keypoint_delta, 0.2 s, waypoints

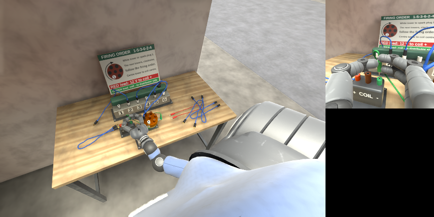R -219 760 566, -57 -1 82, 82 4 57, 3, tips 0 -15 159, 15 6 161, -15 14 161. Base. Head -38 50. Camera 900, 0 77 64, 100 0 0

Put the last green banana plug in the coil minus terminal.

R501500501503515503496516498t500504497i500496498m500496498 B500500499 E501500
